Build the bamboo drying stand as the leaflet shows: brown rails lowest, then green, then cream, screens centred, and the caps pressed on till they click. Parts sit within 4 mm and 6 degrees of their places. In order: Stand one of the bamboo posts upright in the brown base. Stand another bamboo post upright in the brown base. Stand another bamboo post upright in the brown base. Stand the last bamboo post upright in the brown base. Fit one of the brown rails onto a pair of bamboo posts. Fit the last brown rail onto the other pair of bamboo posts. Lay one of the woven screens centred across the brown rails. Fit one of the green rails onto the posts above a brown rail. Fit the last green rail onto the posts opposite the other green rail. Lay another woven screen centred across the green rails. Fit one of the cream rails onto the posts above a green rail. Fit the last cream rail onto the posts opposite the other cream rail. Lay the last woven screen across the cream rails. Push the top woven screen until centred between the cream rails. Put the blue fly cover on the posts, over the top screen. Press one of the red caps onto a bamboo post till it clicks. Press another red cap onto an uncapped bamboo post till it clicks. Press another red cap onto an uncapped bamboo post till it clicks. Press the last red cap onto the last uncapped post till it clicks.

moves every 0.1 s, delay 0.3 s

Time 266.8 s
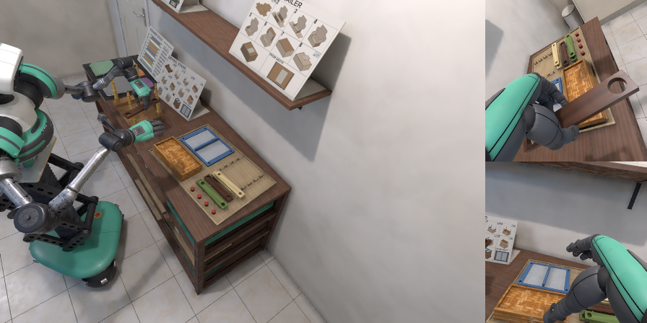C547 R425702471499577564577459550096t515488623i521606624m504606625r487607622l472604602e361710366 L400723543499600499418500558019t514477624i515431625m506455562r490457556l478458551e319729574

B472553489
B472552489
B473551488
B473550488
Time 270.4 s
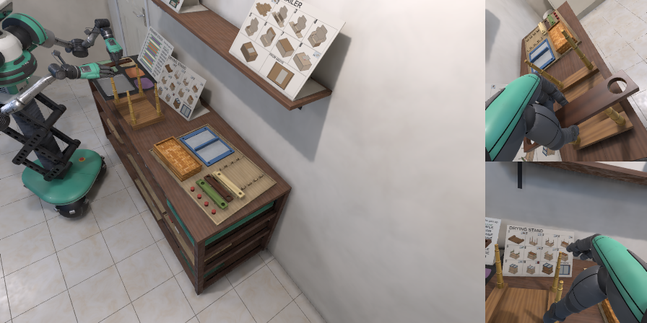C547 R343702571513577563585459533096t515488623i521606624m504606625r487607622l472604602e260710479 L334723646499600499432500573019t514477624i515431625m506455562r490457556l478458551e261729691

hold
hold
hold
L509502503500501500500
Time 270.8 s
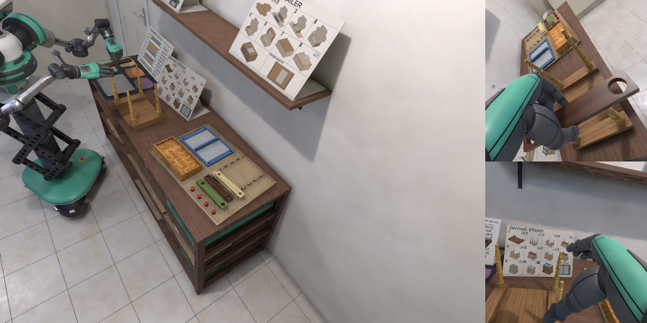C547 R343702571513577563585459533096t515488623i521606624m504606625r487607622l472604602e260710479 L334723646499600499432500573019t514477624i515431625m506455562r490457556l478458551e261729691

L519504506500502501500
L527509508499503501500
L527514508499503501500
L518521506
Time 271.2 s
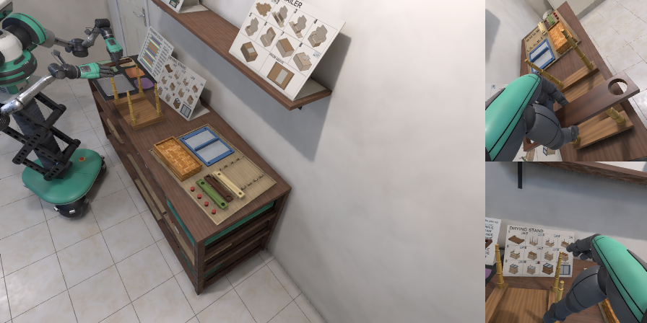C547 R343702571513577563585459533096t515488623i521606624m504606625r487607622l472604602e260710479 L335723647499600499432500574019t514477624i515431625m506455562r490457556l478458551e261729691

L507528502
L500537500
L499543500
L499545500
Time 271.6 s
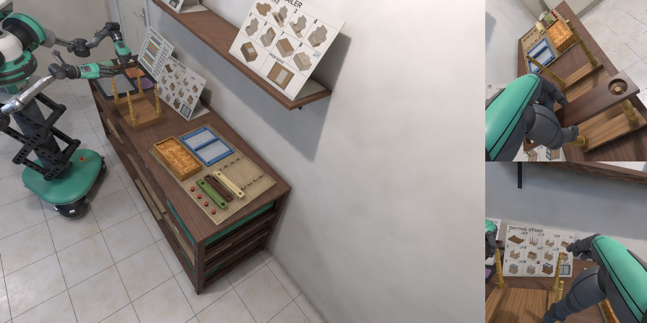C547 R343702571513577563585459533096t515488623i521606624m504606625r487607622l472604602e260710479 L344728650497600498435499576019t514477624i515431625m506455562r490457556l478458551e265728689

L500545500
L500543500
L500540500
L499534500
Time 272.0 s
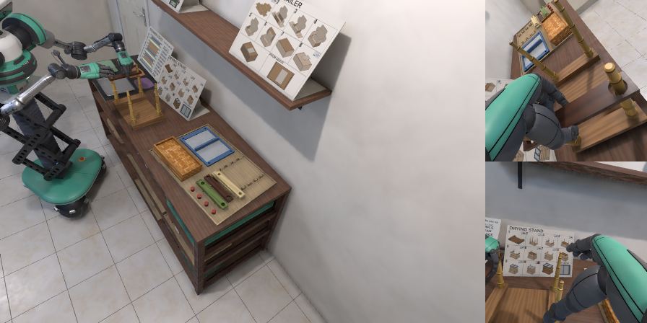C547 R343702571513577563585459533096t515488623i521606624m504606625r487607622l472604602e260710479 L345746650497600498435499576019t514477624i515431625m506455562r490457556l478458551e259734689

L499531500
L500530500
L500530499
L500526500
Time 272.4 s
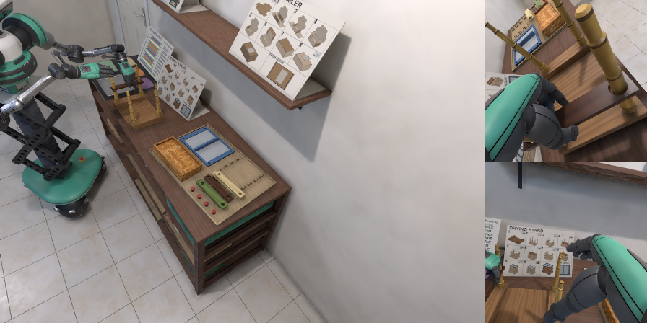C547 R343702571513577563585459533096t515488623i521606624m504606625r487607622l472604602e260710479 L345763650497600499435499576019t514477624i515431625m506455562r490457556l478458551e254738688

L500519500
L500510500
hold
hold
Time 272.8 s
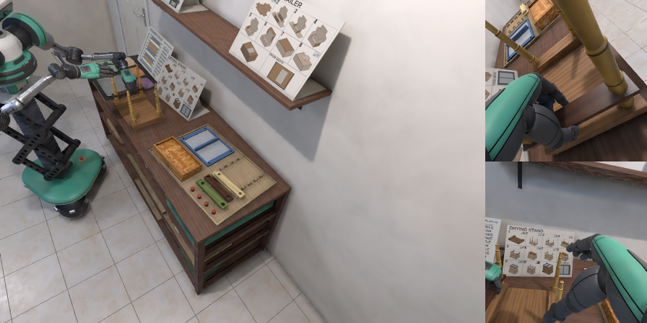C547 R343702571513577563585459533096t515488623i521606624m504606625r487607622l472604602e260710479 L345774650497600499435499576019t514477624i515431625m506455562r490457556l478458551e251741686

hold
Lt501494499i501506499
Lt501500500i500501500
Lt500501500i500499500
Lt500502500i500498500
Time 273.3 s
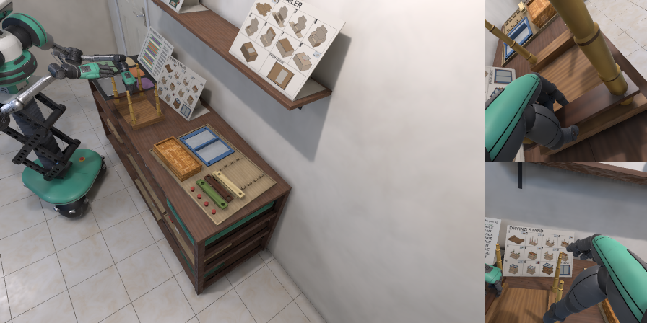C547 R343702571513577563585459533096t515488623i521606624m504606625r487607622l472604602e260710479 L345778650497600499435499576019t514477624i515431625m506455562r490457556l478458551e251742686

Lt500502500i500498500
Lt500503500i500497500
Li500497500m500500501r500500501l500500501
Lm500501505r500501502l500502504
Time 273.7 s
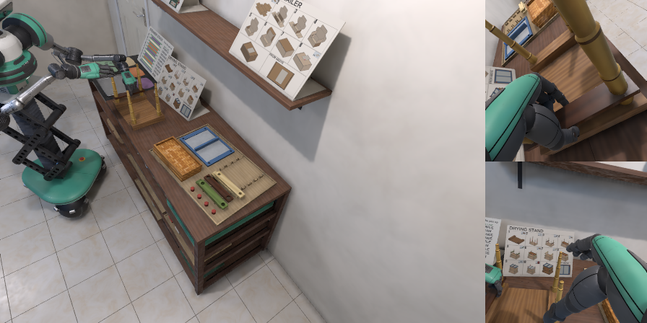C547 R343702571513577563585459533096t515488623i521606624m504606625r487607622l472604602e260710479 L345778650497600499435499576022t514479624i515429625m506455562r490457556l478458551e251742686

Lt501501500m500502507r500502506l500501503
Li500499500m500502508r500501504l500501504
L500494500m500500506
L500484500m500500505r500500502l501502504
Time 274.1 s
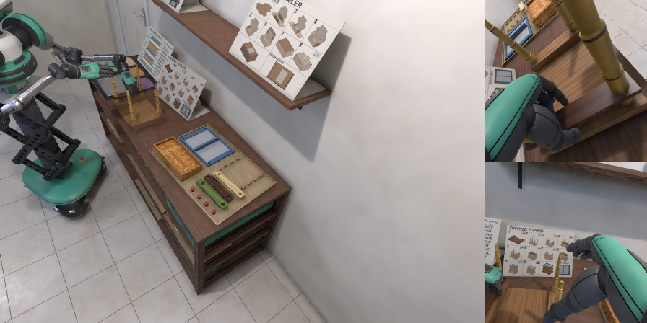C547 R343702571513577563585459533096t515488623i521606624m504606625r487607622l472604602e260710479 L345778650497600499435499576026t514481624i515426625m506456565r490458558l478459553e251742686

L500470500
L499456500r500500502l501501503
L499447501r500500502
L499444501r500500502
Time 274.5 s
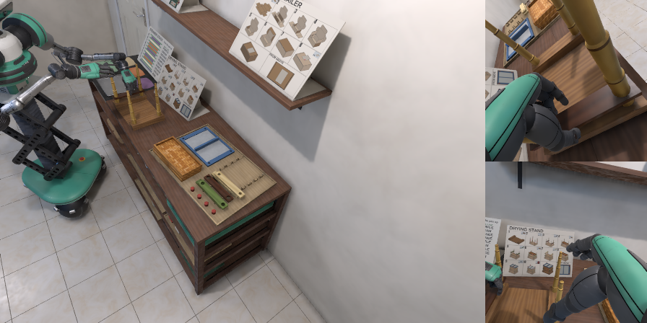C547 R343702571513577563585459533096t515488623i521606624m504606625r487607622l472604602e260710479 L345774650497600499435499576026t515482624i515425625m506457573r490459562l478460557e251741686

L500443500r500500502
L500443500
L500444500r500501501
L500444500
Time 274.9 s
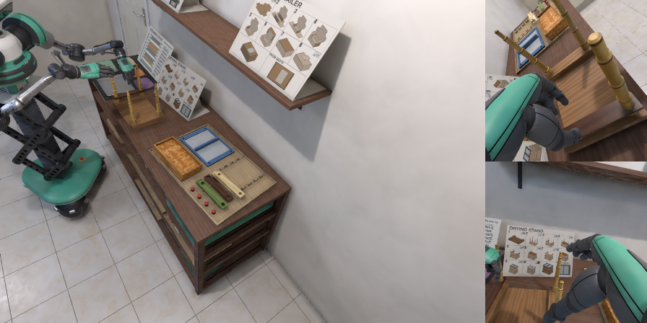C547 R343702571513577563585459533096t515488623i521606624m504606625r487607622l472604602e260710479 L345755650498600499435500576026t515482624i515425625m506457574r490459564l479461559e256736689

L500450500e521482495
L500462500
L500478500
L500490501
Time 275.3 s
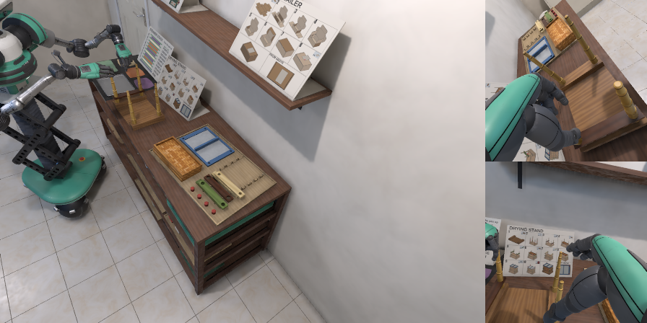C547 R343702571513577563585459533096t515488623i521606624m504606625r487607622l472604602e260710479 L345729650498600498435500576026t515482624i515425625m506457574r490460566l479461559e264728689

hold
hold
hold
B500499500
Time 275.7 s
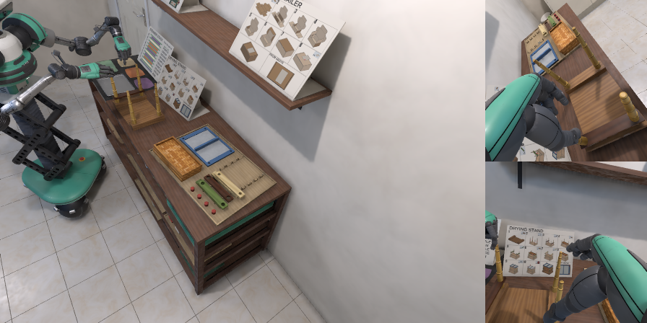C547 R343702571513577563585459533096t515488623i521606624m504606625r487607622l472604602e260710479 L345721650497600498435500576026t515482624i515425625m506457574r490460566l479461559e269724688

B501497501
B503493502
B505489504
B506484505
B508480506
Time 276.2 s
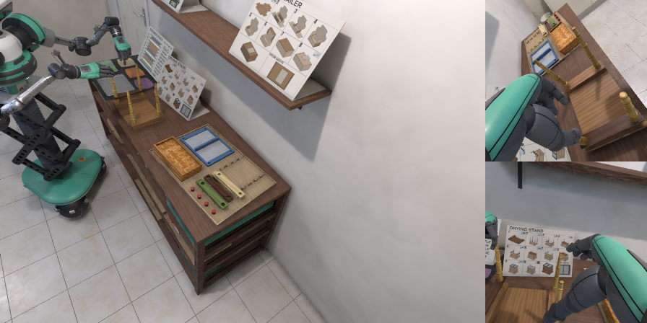C547 R343702571513577563585459533096t515488623i521606624m504606625r487607622l472604602e260710479 L345721650497600498435500576026t515482624i515425625m506457574r490460566l479461559e269724688

B510477508
B511473509
B512469510
B514466511
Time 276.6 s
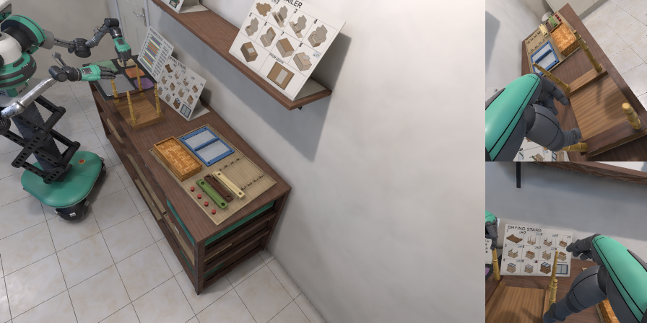C547 R346702565512577563585459534096t515488623i521606624m504606625r487607622l472604602e264710473 L346721645497600498434500575026t515482624i515425625m506457574r490460566l479461559e269724682

B516463513
B517458513
B519455514
B520452516
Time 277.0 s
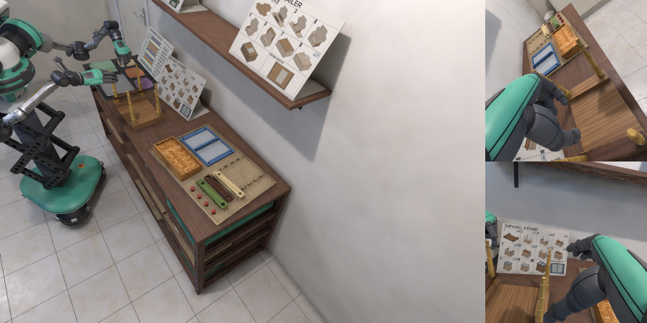C547 R351702558510577563584459536096t515488623i521606624m504606625r487607622l472604602e272710462 L349721637498600498432500573026t515482624i515425625m506457574r490460566l479461559e271724672

B521449517
L500500499 B522446518
B524444518
B525441519
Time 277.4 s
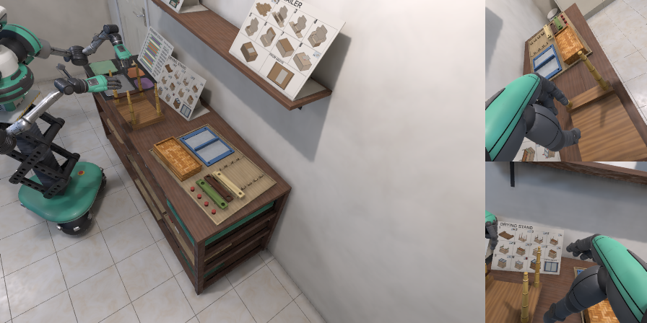C547 R359702545507577564582459540096t515488623i521606624m504606625r487607622l472604602e284710447 L354721624498600498429500570026t515482624i515425625m506457574r490460566l479461559e275724656

B526439520
B527437521
B528435521
B528433522
